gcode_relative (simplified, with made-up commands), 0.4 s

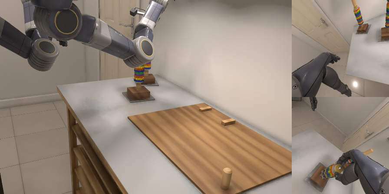R 640 -205 252, 0 0 -100, 60 80 0, 26, tips 15 27 124, 24 67 125, 7 68 125, -10 41 66, -21 39 59. L 490 163 240, 0 0 -100, -100 0 0, 96, tips 15 12 123, 21 -106 124, 4 -106 125, -13 -107 122, -28 -104 102. Base. Camera -505 -727 501, 86 36 -37, 40 -91 5

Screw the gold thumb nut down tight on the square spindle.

T1 G91 G1 X0.0 Y1.9 Z0.2 A-0.2 B-0.2 C-42.1 S8.7
T1 M100 (thumb) 0.2 6.4 -1.7
T1 M100 (index) -0.7 -6.0 -1.5
T1 M100 (middle) -0.2 -6.0 -2.4
T1 M100 (ring) 0.0 0.0 -3.0
T1 M100 (little) 0.8 0.5 -3.4
T2 G91 G1 X-0.3 Y-0.2 Z0.2
